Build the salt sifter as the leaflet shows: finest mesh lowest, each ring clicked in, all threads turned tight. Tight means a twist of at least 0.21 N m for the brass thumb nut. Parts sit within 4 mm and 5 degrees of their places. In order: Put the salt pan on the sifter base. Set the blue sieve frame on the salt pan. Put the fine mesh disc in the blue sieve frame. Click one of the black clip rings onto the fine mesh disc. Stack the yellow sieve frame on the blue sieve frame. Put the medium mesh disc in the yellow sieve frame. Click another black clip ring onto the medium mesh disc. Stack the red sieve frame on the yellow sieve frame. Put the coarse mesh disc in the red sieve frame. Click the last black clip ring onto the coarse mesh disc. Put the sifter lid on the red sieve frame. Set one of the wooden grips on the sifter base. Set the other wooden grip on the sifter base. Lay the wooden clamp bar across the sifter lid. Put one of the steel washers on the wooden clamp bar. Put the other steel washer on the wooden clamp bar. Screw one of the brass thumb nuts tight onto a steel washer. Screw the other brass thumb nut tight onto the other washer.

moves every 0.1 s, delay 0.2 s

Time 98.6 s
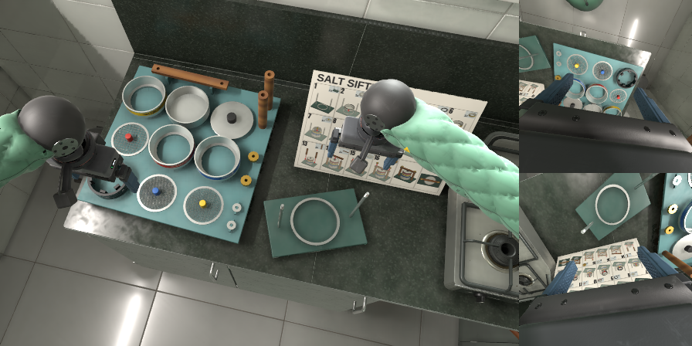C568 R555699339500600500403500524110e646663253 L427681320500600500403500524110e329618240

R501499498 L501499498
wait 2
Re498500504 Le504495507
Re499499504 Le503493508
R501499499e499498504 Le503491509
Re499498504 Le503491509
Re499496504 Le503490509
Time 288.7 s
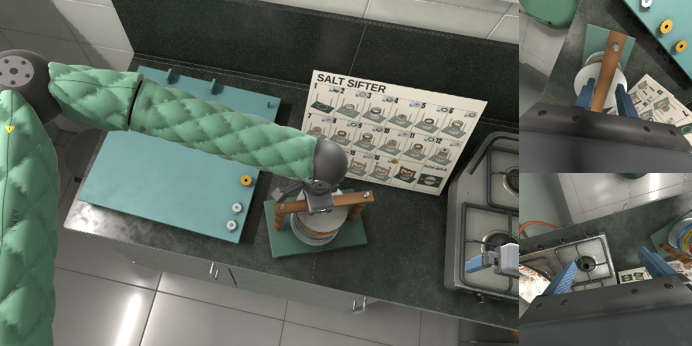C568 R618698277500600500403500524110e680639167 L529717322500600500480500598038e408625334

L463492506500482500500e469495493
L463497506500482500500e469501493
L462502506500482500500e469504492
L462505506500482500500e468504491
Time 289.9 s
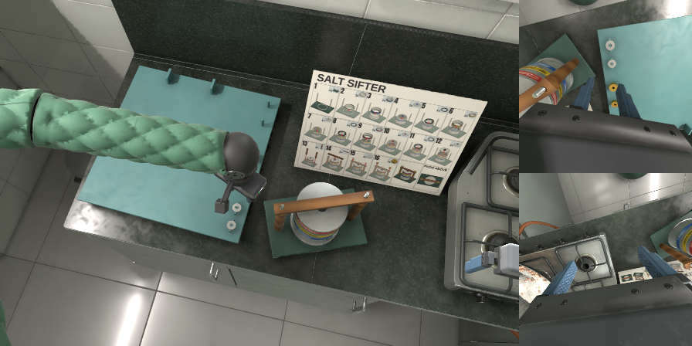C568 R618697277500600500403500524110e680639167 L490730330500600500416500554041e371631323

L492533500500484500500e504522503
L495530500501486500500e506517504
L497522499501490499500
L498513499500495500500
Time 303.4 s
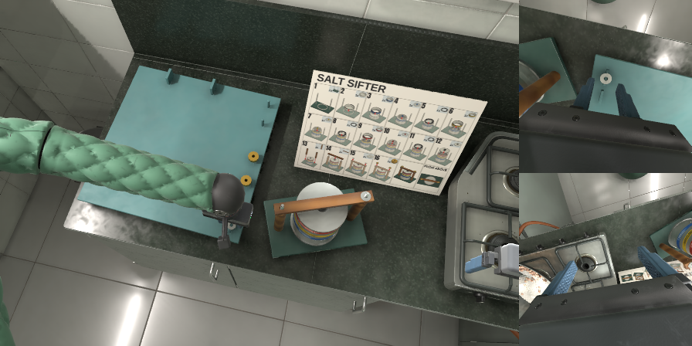C568 R618697277500600500403500524110e680639167 L483752318500600500404500527040e368645323

L499509499e507505503
L499504499
hold
hold
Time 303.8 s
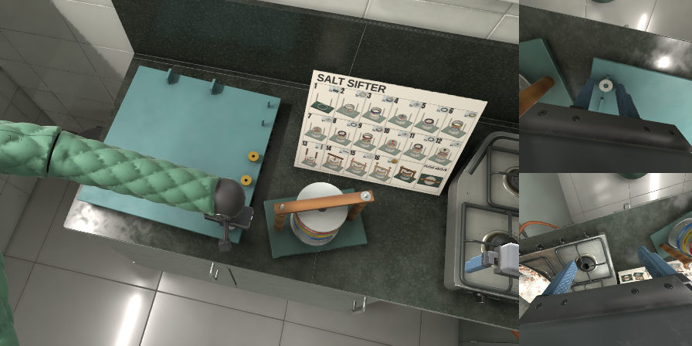C568 R618697277500600500403500524110e680638167 L483758318500600500404500527040e370648323

L498498499500500500460
hold
hold
hold
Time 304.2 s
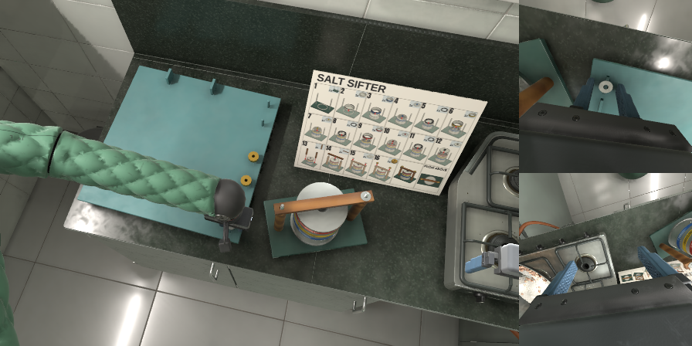C568 R618697277500600500403500524110e680638167 L483758318500600500404500527024e370648323

hold
hold
L499492499
L499483499
L500470500
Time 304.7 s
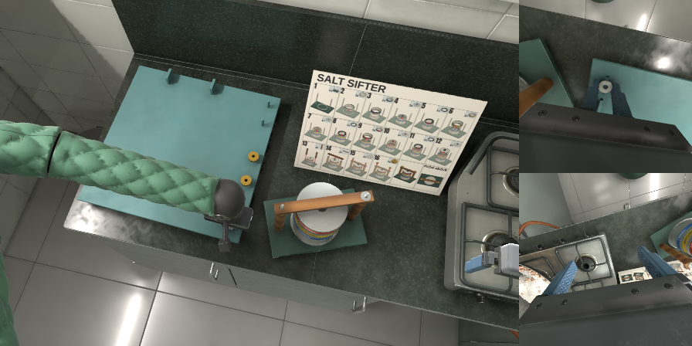C568 R618698277500600500403500524110e680638167 L483757318500600500404500527023e369647323

Re500500506 L502459500e499478500
L505451500e503472501
Re500502508 L509448500500501500500e504474501
L514449501e510475503
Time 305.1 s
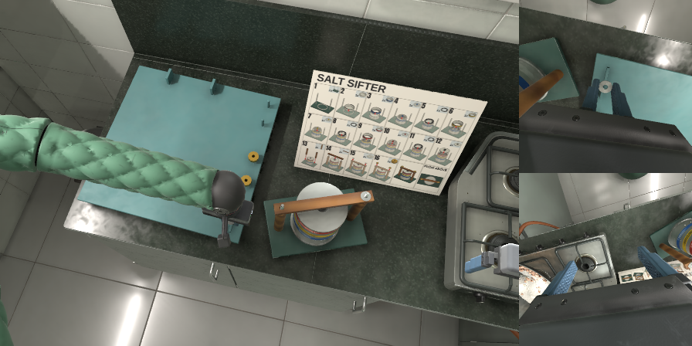C568 R618697277500600500403500524110e680638167 L484741318500600500404500527023e368638322

L520454501e517478506
L529457504e526479510
L535464505500501500500e536485513
L540472505e541489515
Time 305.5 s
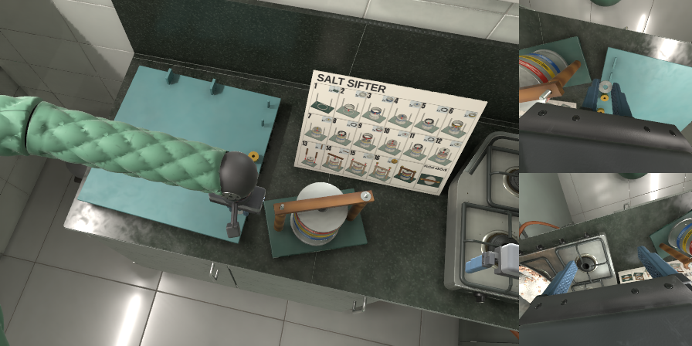C568 R618697277500600500403500524110e680639167 L494721319500600500404500528023e373627324

L542478505500501500500e545492515
L537490504e541499513
L528500503e533504510
L516505501e522507507
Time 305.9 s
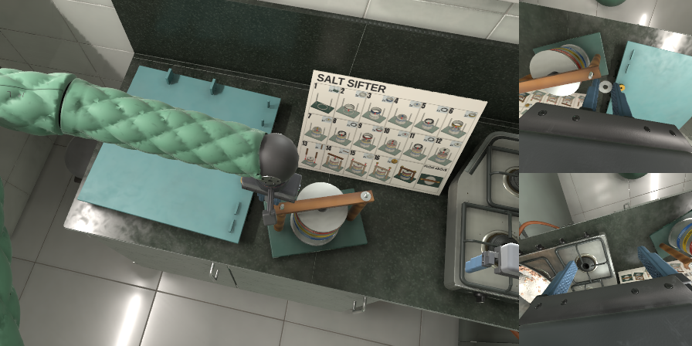C568 R618698277500600500403500524110e680639167 L511712322499600500404499529023e390623329

L505507500e512508504
L499505500e506506502
hold
hold
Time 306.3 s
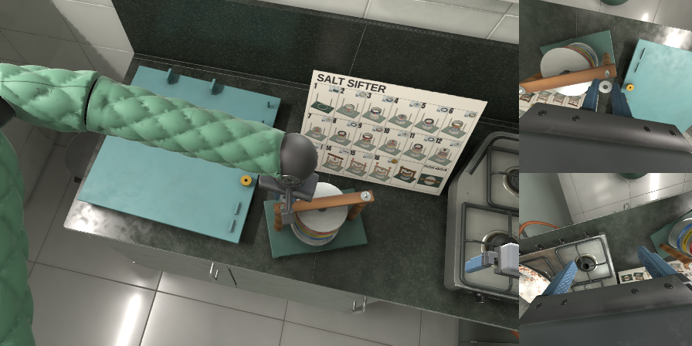C568 R618697277500600500403500524110e680639167 L516715322499600500404499529023e395624331

hold
hold
hold
hold
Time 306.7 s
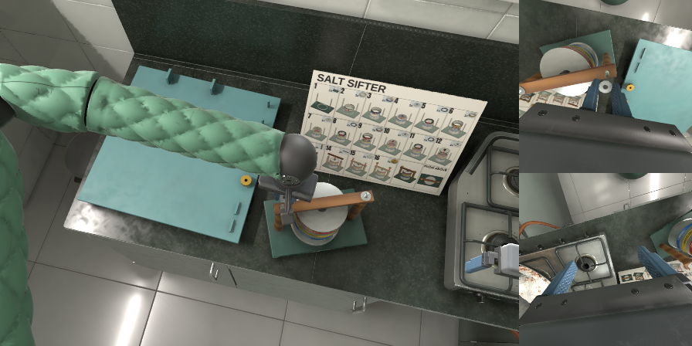C568 R618697277500600500403500524110e680639167 L516715322500600500404500529023e395624331

hold
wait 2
L498498498
hold
hold
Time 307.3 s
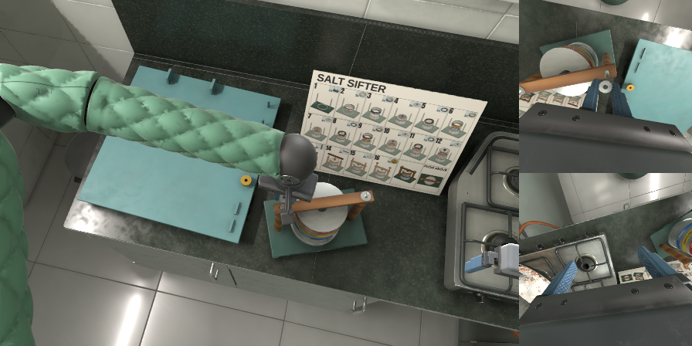C568 R618697277500600500403500524110e680639167 L516715322500600500404500529023e395624331

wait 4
L498502496
L497505492
L496507491
L497507492
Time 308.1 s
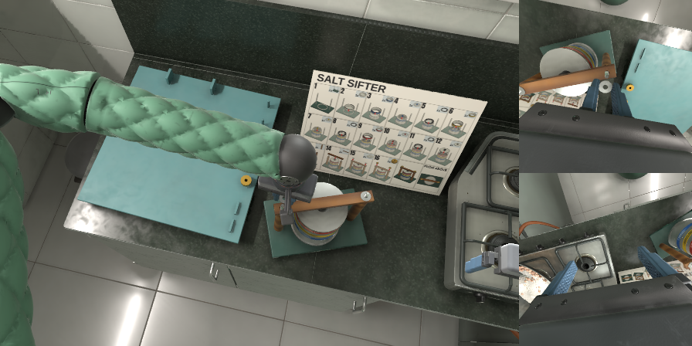C568 R618697277500600500403500524110e680639167 L515716321500600500404500529023e395625331

L498507496
L498506498
L498503499
L499500499500500499500
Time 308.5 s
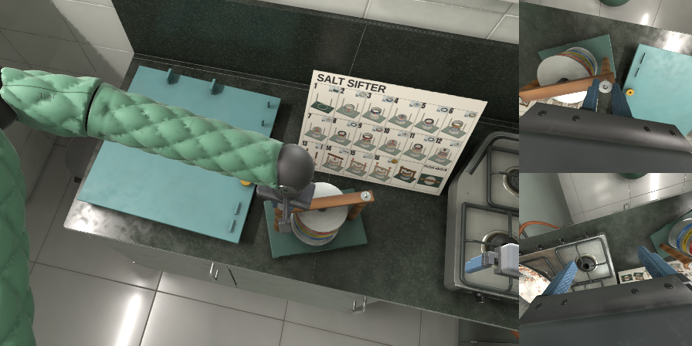C568 R618697277500600500403500524110e680639167 L515719319500600500404500529023e395627331

hold
hold
hold
L498502499
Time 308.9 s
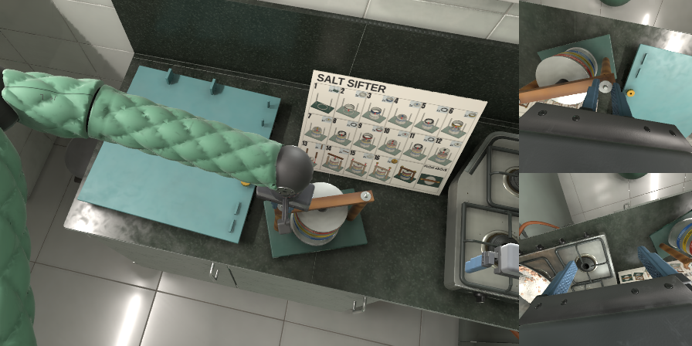C568 R618697277500600500403500524110e680639167 L515720319500600500404500529023e394627331

L498506500
L499507500
L499505499
hold
L499500499
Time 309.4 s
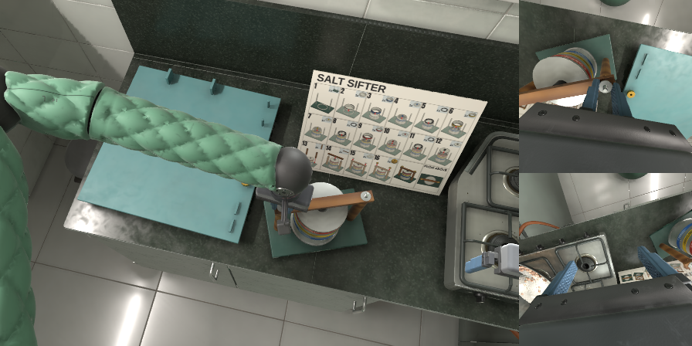C568 R618697277500600500403500524110e680639167 L515723319500600500404500529023e395629332

hold
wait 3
L498499499500500500512
hold
L499499499
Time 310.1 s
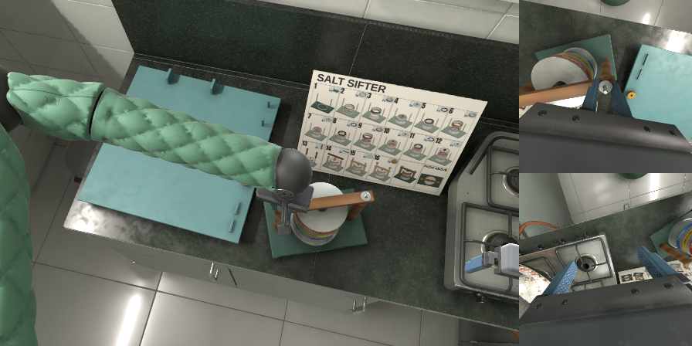C568 R618697277500600500403500524110e680639167 L515723319500600500404500529023e395629332

hold
hold
hold
L499491499e504495501
L498483500
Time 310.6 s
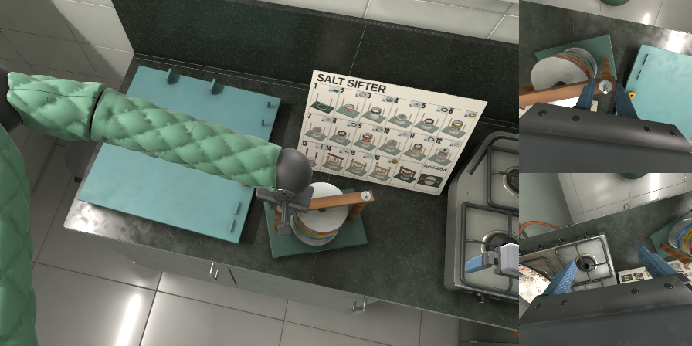C568 R618697277500600500403500524110e680639167 L515723319500600500404500529035e395629332

L496474502500499500500
L492471506500497500513
L486481517500496500500
L479499526500495500500e484503495
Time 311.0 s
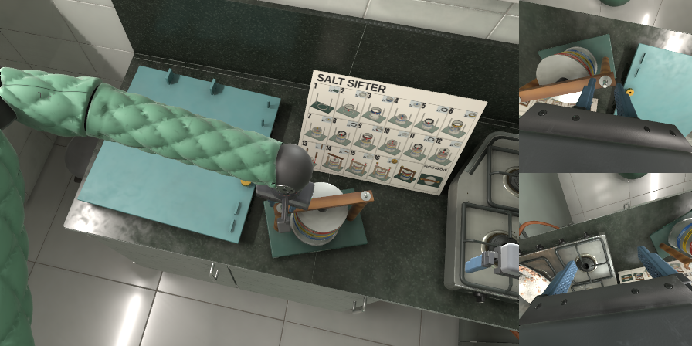C568 R618698277500600500403500524110e680638167 L514715320500600500404500528035e392624330

L473516534500493500500e481511495
L472525537500493500500e482517496
L472531536500492500500e484520497
L474536532500492500500e488521498
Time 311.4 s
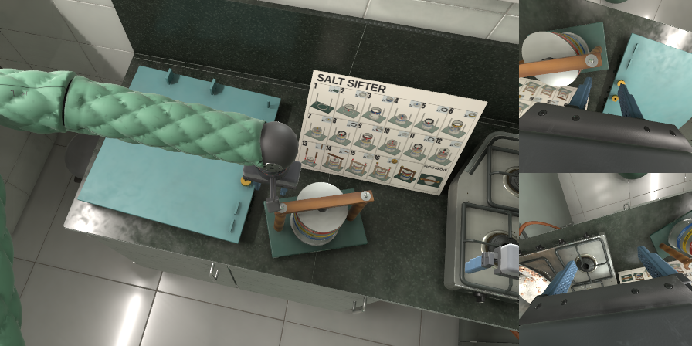C568 R618697277500600500403500524110e680639167 L505717332500600500402500520048e382627328

L478541527501493500500e494524500
L483543521501493500500e501525502
L488541514501493500500
L492537508500495500500
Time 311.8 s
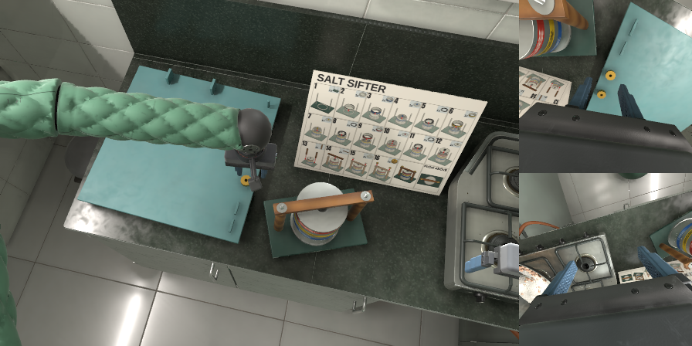C568 R618697277500600500403500524110e680639167 L495734346500600500400500509048e378636327

L496524503500497500500
L498514500
L499506499
hold
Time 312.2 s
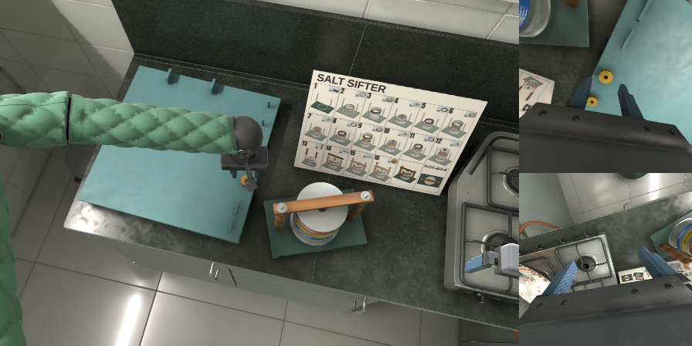C568 R618697277500600500403500524110e680639167 L493748349500600499400500502048e379643327

hold
hold
hold
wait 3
L499504499501499499500
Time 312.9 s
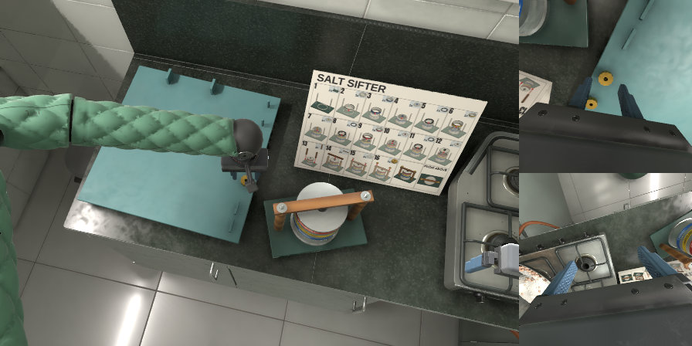C568 R618697277500600500403500524110e680639167 L493749349500600499400500502048e379643327

L499510498
L498516498e508508503
L498519499
L499516500
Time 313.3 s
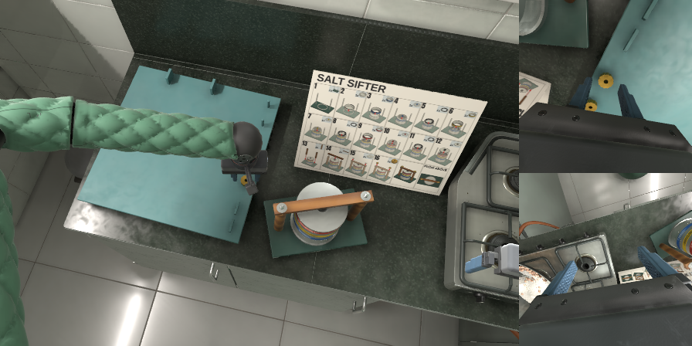C568 R618697277500600500403500524110e680639167 L493754349501600500400501501048e379645327

L500510499
L499503499
hold
hold
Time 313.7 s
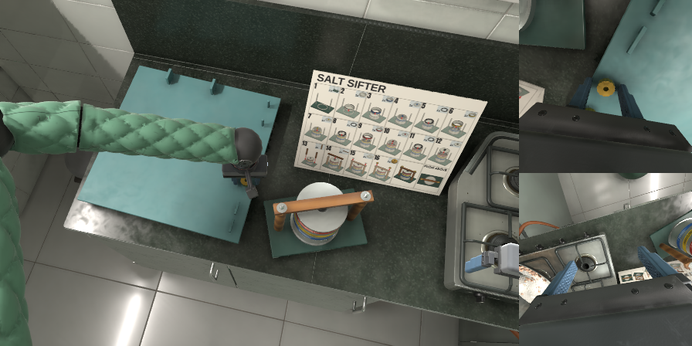C568 R618698277500600500403500524110e680639167 L493759349500600500400500501048e380648328

L499498499500500500460
L499499499500500500460
L499499499500500500460
L499499499500500500460
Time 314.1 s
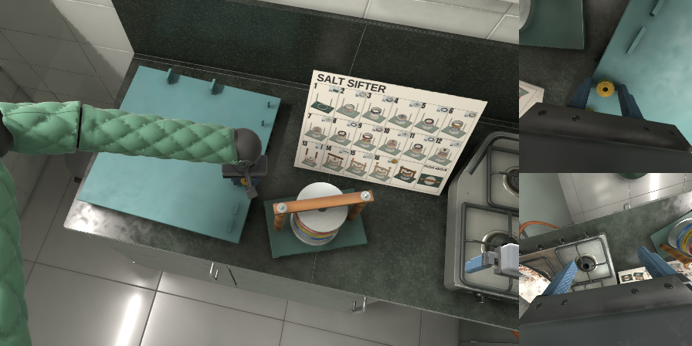C568 R618697277500600500403500524110e680639167 L493759349500600500400500501044e380648328

L499498500500500500490
L499499499500500500490
L499499499500500500490
L499499499500500500490
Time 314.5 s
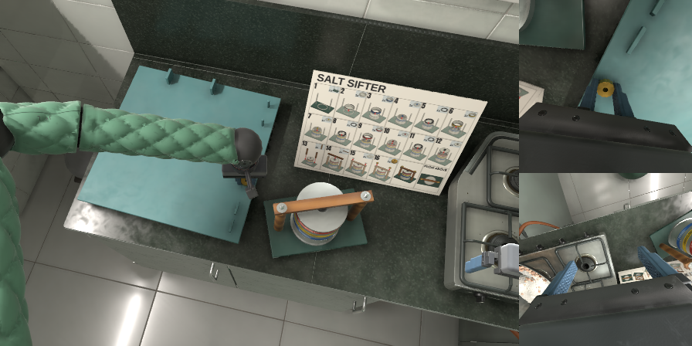C568 R618697277500600500403500524110e680639167 L493759349500600500400500501027e380648328

hold
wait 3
L499492499
L499484499500499499500
L500472498500495499500
